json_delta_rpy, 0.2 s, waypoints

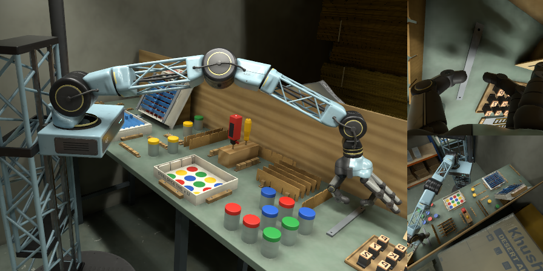R 1032 -152 66, 21 -12 -97, 81 -53 24, 32, tips 0 -29 158, 30 124 157, 0 26 160, -30 124 157. Base. Camera 481 -1136 672, 2 93 -37, 100 0 6

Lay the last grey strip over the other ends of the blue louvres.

{"arm": {"position": {"x": -1.3, "y": 3.1, "z": -3.1}, "rotation": {"roll": 0.0, "pitch": 1.5, "yaw": -10.0}, "thumb": {"thumb_x": 0.0, "thumb_y": 0.8, "thumb_z": -0.2}, "index": {"index_x": 0.0, "index_y": -0.5, "index_z": -0.4}, "middle": {"middle_x": 0.0, "middle_y": 0.5, "middle_z": 0.1}}}
